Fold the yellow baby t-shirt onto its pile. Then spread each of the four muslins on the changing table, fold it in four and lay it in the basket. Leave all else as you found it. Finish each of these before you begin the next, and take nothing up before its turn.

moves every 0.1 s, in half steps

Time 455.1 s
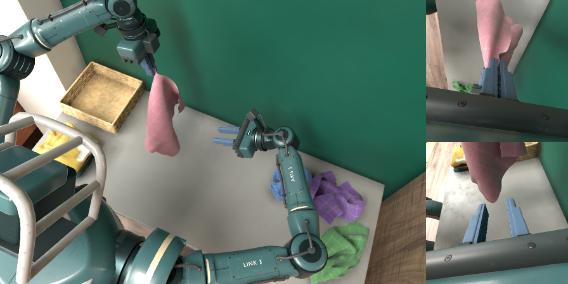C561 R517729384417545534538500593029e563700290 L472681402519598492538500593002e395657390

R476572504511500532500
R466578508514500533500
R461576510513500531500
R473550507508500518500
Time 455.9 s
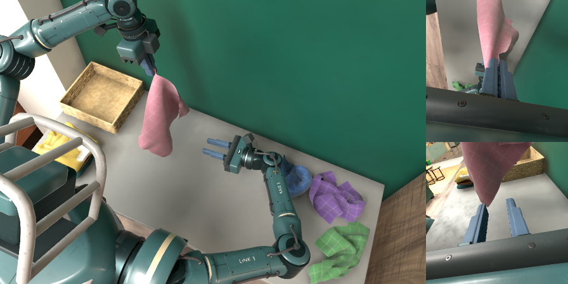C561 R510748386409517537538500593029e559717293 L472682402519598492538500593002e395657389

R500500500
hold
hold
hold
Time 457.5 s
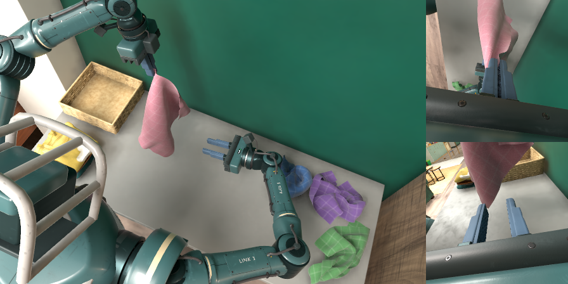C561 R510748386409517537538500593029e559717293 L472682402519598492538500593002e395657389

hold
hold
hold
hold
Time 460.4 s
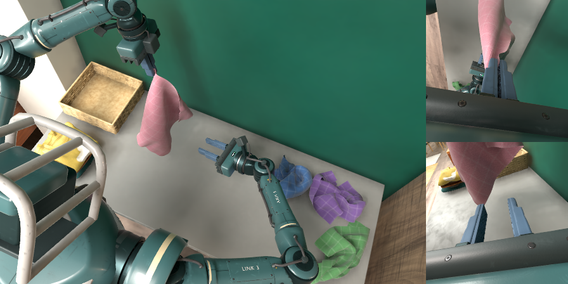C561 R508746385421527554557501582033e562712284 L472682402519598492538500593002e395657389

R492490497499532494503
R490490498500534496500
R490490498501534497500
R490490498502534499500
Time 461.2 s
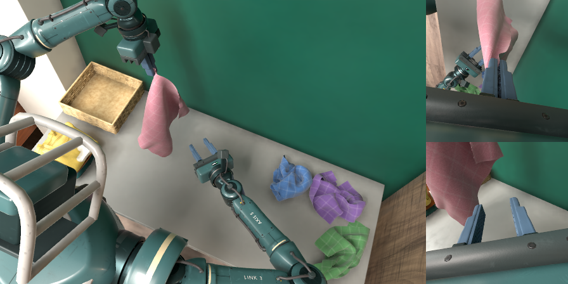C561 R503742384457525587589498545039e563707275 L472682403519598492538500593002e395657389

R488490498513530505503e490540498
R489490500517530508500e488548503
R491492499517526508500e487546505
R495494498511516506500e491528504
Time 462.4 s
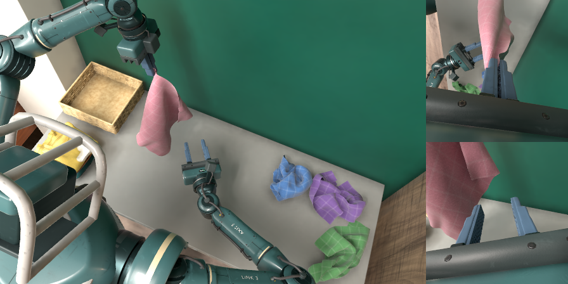C561 R501740384478511597598500522042e561717275 L472682403519598492538500593002e395657390

hold
R498498501502502499497
R490490502502514499497
R480482504502526499500
R476480504502530499500
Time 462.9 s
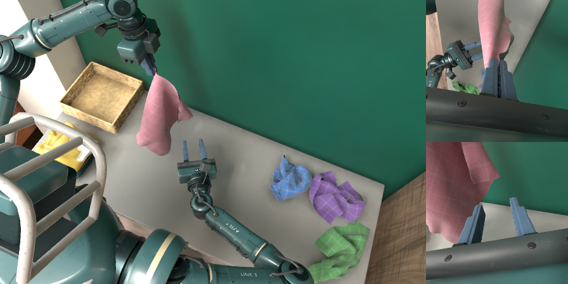C561 R499738384488509599599499512039e560720279 L472682403519598492538500593002e395657390

R476482506502530499500
R479484507502530499500
R479486507503528501497
R479488507501526502500
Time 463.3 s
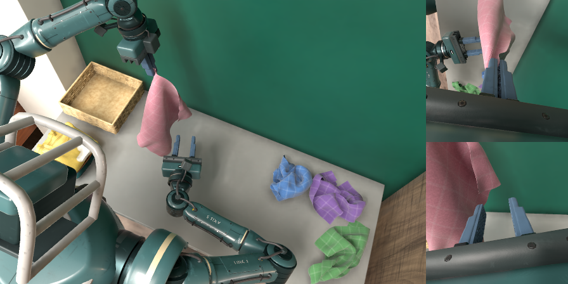C561 R494735386510508599600499491036e553731292 L472682403519598492538500593002e395657390

R480490509498526501500
R481492512498526501500e450536567
R483494516498526501500
R484494520500526500500
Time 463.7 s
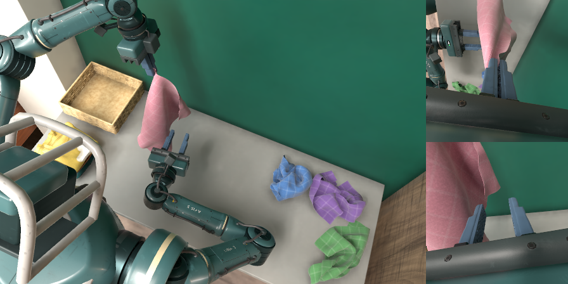C561 R490733388528510595596500471036e542739306 L472682403519598492538500593002e395657389

R486496523500526500500
R488498527500524500500
R488498527502522499500
R494498516502514499500
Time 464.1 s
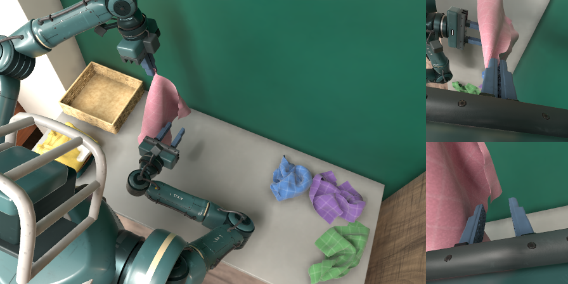C561 R487732394545509589589500454036e530744317 L472682403519598492538500593002e395657389

R498498505
hold
hold
hold
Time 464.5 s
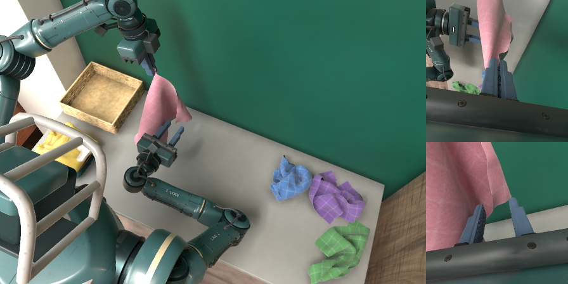C561 R487732394547509588588500452036e528744318 L472682403519598492538500593002e395657389

hold
hold
hold
hold
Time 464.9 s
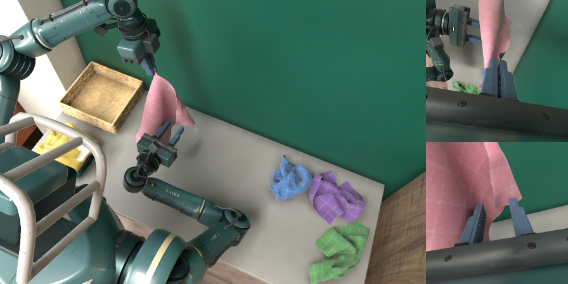C561 R487732394547509588588500453036e528744318 L472682403519598492538500593002e395657389

hold
hold
hold
hold
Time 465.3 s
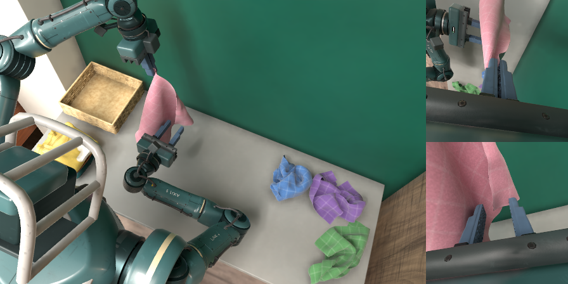C561 R487732394547509588588500453036e528744318 L472682403519598492538500593002e395657389

hold
hold
hold
hold
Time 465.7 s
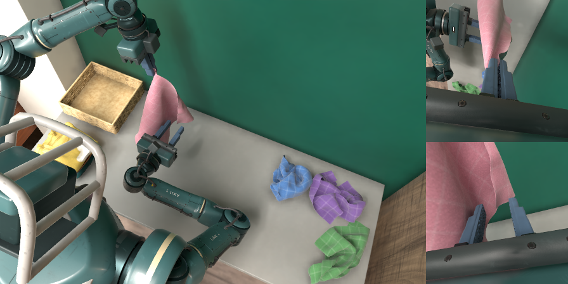C561 R487732394547509588588500453036e528744318 L472682403519598492538500593002e395657389

hold
hold
hold
hold
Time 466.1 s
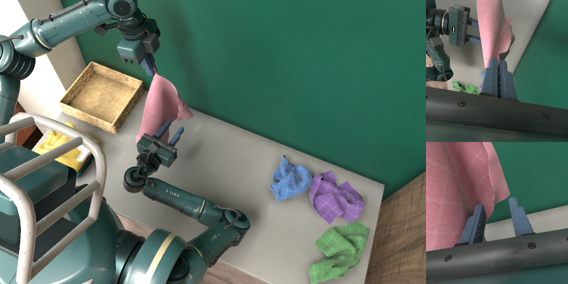C561 R487732394547509588588500453036e528744318 L472682403519598492538500593002e395657389

hold
hold
hold
hold
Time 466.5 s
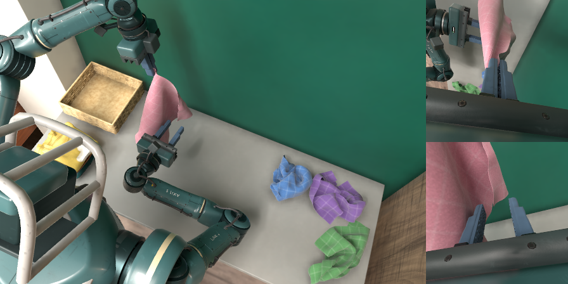C561 R487732394547509588588500453036e528744318 L472682403519598492538500593002e395657389

hold
hold
hold
hold
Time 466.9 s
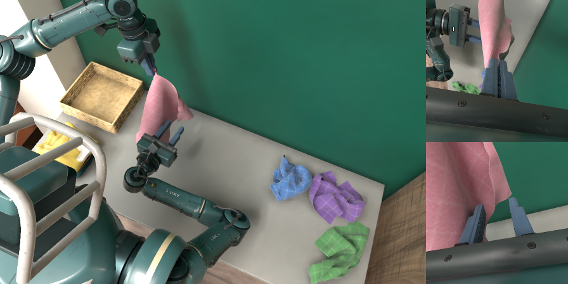C561 R487732394547509588588500453036e528744318 L472682403519598492538500593002e395657389

hold
R504500509
R510500519
R514500522
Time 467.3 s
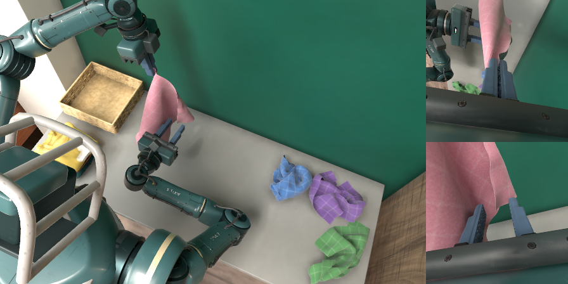C561 R488732396547509588588500453036e529743318 L472682403519598492538500593002e395657389

R513502521
R511500521
R512500523
R512500523
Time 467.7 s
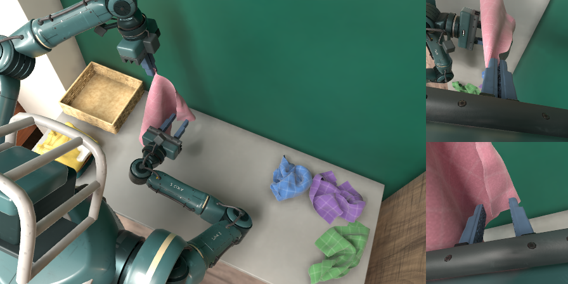C561 R490732401547509588588500452036e530742319 L472682403519598492538500593002e395657389

R510500519
R507500512
hold
hold
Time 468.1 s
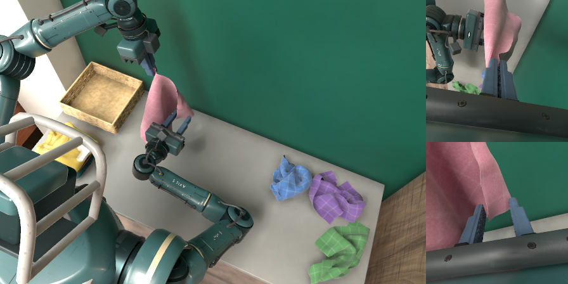C561 R492732404547509588588500453036e530741319 L472682403519598492538500593002e395657389

hold
hold
hold
hold
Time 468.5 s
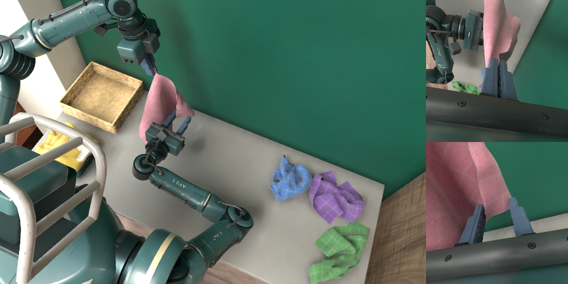C561 R492732404547509588588500453036e530741319 L472682403519598492538500593002e395657389

R500500500500500500490
R500500500500500500490
R500500500500500500490
R500500500500500500490
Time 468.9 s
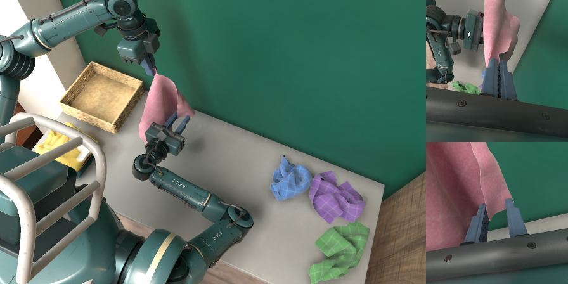C561 R492732404547509588588500453026e530741319 L472682403519598492538500593002e395657389

R500500500500500500490
R500500500500500500490
R500500500500500500492
R500500500500500500493
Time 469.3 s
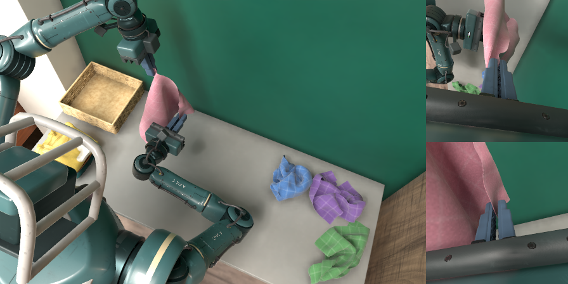C561 R492732404547509588588500453005e530741319 L472682403519598492538500593002e395657389

hold
R500500500500500500495
hold
hold
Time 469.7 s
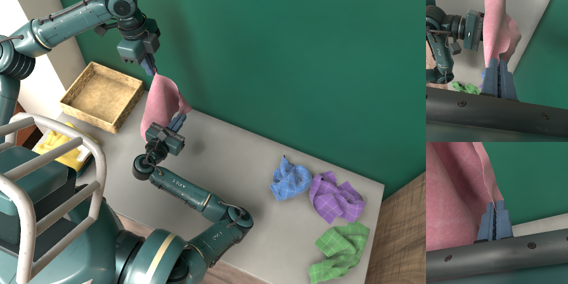C561 R492732404547509588588500453002e530741319 L472682403519598492538500593002e395657389

hold
hold
hold
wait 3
R502500499499484503500 L498502501
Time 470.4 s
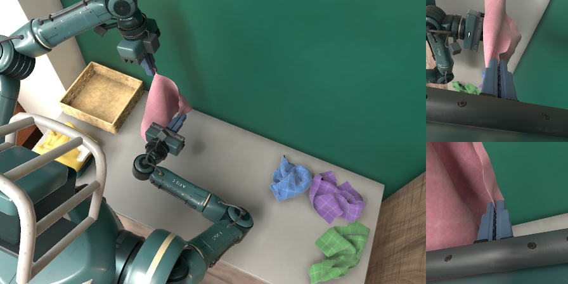C561 R492732404547509588588500453002e530741319 L472682403519598492538500593002e395657389

R504500498496468506500 L497504503501500502500
R505500496497462508500 L497504503
R506500498499464507500 L497504503
R506498499500464504500 L496506506501500502500
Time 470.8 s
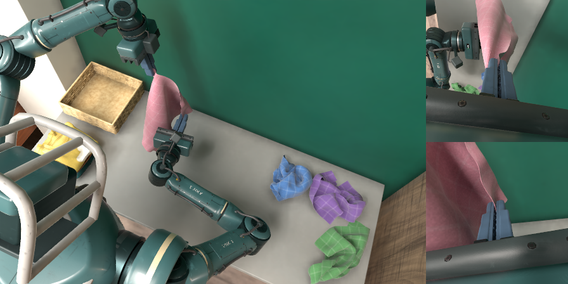C561 R493732404524512596597504476002e542736310 L471682403518598492538500593002e395658390

R506498498502464504500 L496506506
R506498498503466503500 L495506504
R506498498503468503500 L493506505
R506496498503470501500 L494508507501500502500
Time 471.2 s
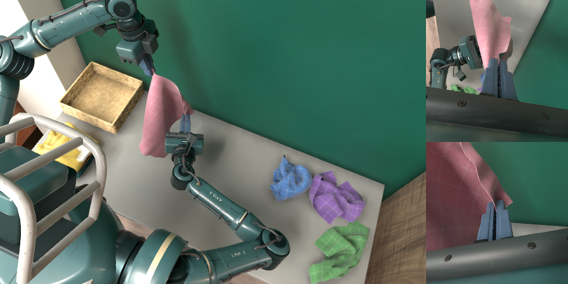C561 R494731403498510599600506501002e552729299 L470684404517598493538500593002e394658390

R506496498504470498500 L496508506
R506498498503474497500 L496506506
R506498498502476495500 L494506507
R506498498501478493500 L492508508501500502500
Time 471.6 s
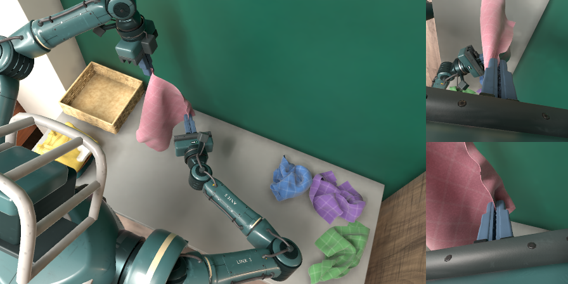C561 R495731403479509597598504521002e557723293 L469685406517598493538500593002e393659391

R507496497501478493500 L494510507
R506496498500478489500 L494510507
R506496499497478488500 L493508509
R506496499493478488500 L491508510
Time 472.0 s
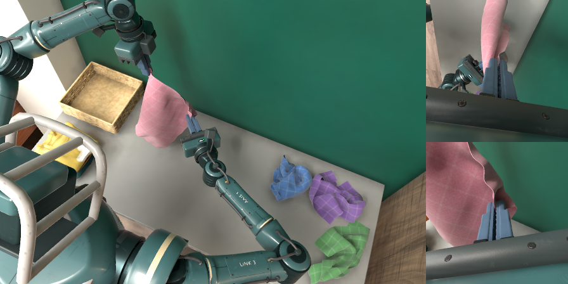C561 R497730402464511593593497537002e560716290 L468687408516599493538500593002e392660391

R508494499490474487500 L493510509501500502500
R508492499490470487500 L493512509
R510490498489470489500 L491512510
R510490498488468492500 L489512511501500502500
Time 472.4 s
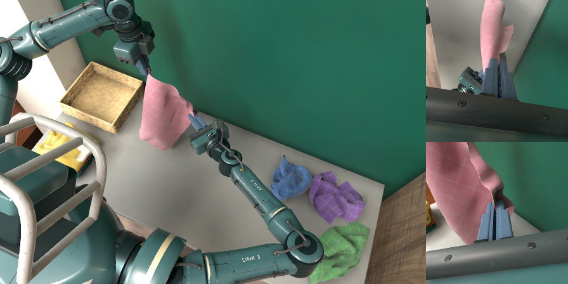C561 R499728402447521582583492556002e563700293 L466690410515599494538500593002e391662392

R508490499489466494500 L489514511
R509490501490466496500 L489514511e490500502
R509488501490468496500 L489512511
R506488499490470498500 L491510510
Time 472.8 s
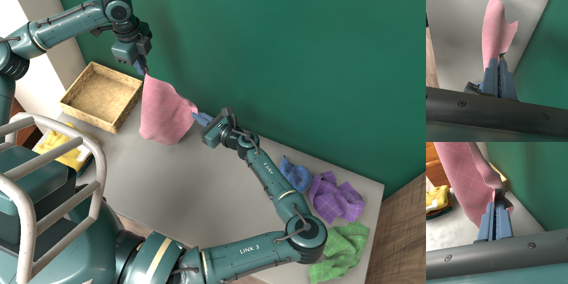C561 R501725402429529565566495575002e562688298 L464692412514599494538500593002e389662393

R506488499492470501500 L491514510501500502500
R506490499494474502500 L491512510
R506488499496478502500 L491510510
R506488499497484503500 L493510509
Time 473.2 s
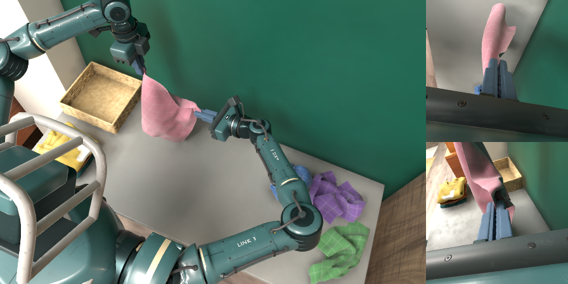C561 R502723401418531548550499586002e560686304 L462695414513599495538500593002e388664393

R504490500499488503500 L495510509501500502500
R504492500 L494510507
R504490500499496498500 L494508507
R504490500498496496500 L494508507
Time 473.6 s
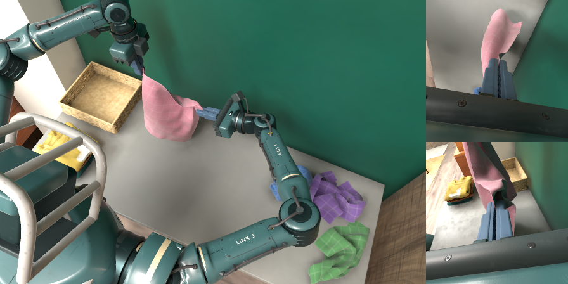C561 R503720401415531543545500589002e559685306 L461697416512599495538500593002e387665394

R504490500498498496500 L494508507
R504490500498498494500 L494508507501502502500
R504490500497498493500 L496508506
R504492500497498493500 L495508504501500502500
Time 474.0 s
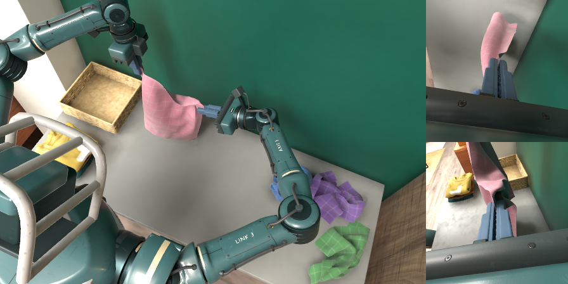C561 R504718401416535541544500590002e558683306 L459699417512599495538500592002e386666394

R506492499496498491500 L494508507
R506490498495498489500 L494506507
R504490500495498489500 L496506506
R503492501493496488500 L496508506501500502500
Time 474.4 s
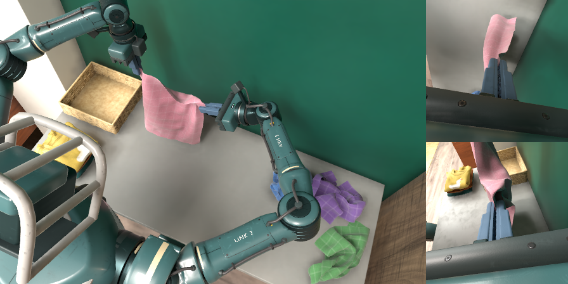C561 R505716401418543539542499591002e557678307 L458701419511599495538500593002e385666395

R503490501495496487500 L494508507
R504490500494498485500 L494508507
R504490498493498483500e486464508 L495508504
R504490498492498482500 L495506504
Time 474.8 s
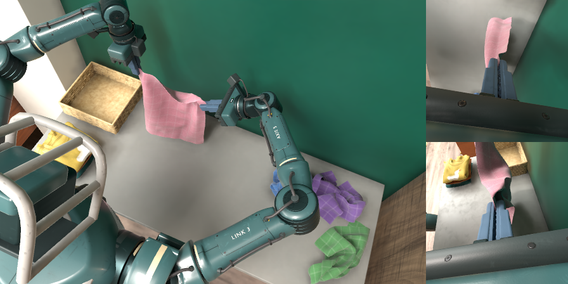C561 R506714401423553534540499591002e555672309 L457702420510599496538500593002e385667395

R504490500492500482500 L496506506
R504492500491500480500 L498506505501500502500
R504492500491498478500 L497506503
R503490501491498478500 L497506503
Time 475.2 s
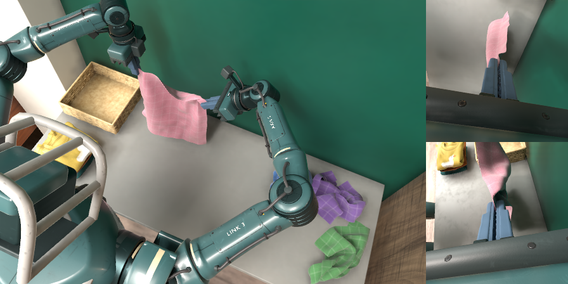C561 R507712401432567530540499592002e551665311 L457704421509599496538500593002e385668395

R503490501490498476500e480476515 L495506504
R504490500489498474500e478476516 L496506506
R504490498489498474500e477476518 L498506505501500502500
R502490499488500472500e476476519 L497504503
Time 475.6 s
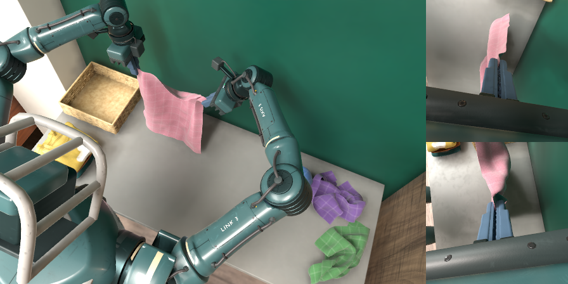C561 R508710401445580524539499592002e547659314 L456705422509600496538500593002e384669395

R501492502487500471500 L497504503
R503492501488500471500 L497506503
R503490501487498469500e463474525 L497506503
R502490499486498467500e462482529 L499504503
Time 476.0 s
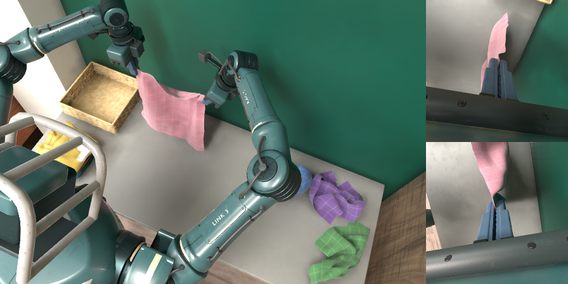C561 R508709401465592515538500592002e539653319 L455706423509600496538500593002e384669396

R501490502486500467500 L499504503501500502500
R501490502486500467500 L499504503
R500492500486500467500e461490530
R500494500491500478500 L500502500
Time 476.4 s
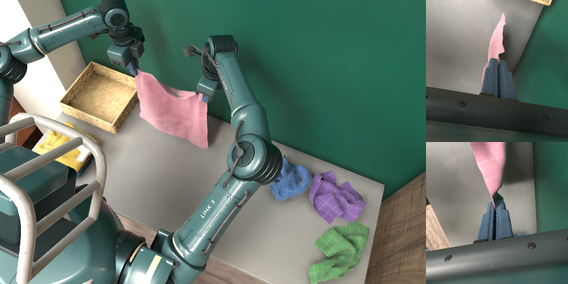C561 R508706401489599505538500592002e530650326 L455707423508600497538500593002e384669396

hold
L500500500
hold
hold
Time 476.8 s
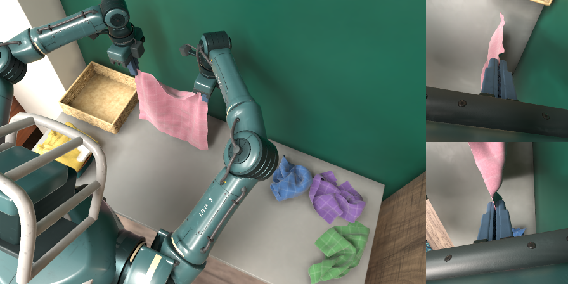C561 R508706401492600503538500592002e529650327 L455707423508600497538500593002e384669396

hold
hold
hold
hold
